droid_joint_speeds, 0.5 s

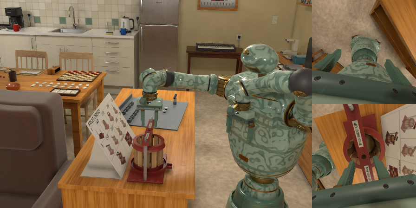R joints 109 37 -81 85 -131 127 -49, 567 -208 229, 2 3 -100, 80 -60 0, 46. L joints 147 24 -105 136 147 -79 121, 288 73 226, 0 0 -100, 0 -100 0, 110. Torso joints 251. Base. Camera 1256 973 832, -49 -80 -35, -86 52 2

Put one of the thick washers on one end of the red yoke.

[0.08, 0.60, 0.01, 0.53, 0.05, 0.13, 0.11, 0.58, 0.00, 0.00, 0.00, 0.00, 0.00, 0.00, 0.00, 0.00, 0.000, 0.000, 0.000, 0.000]
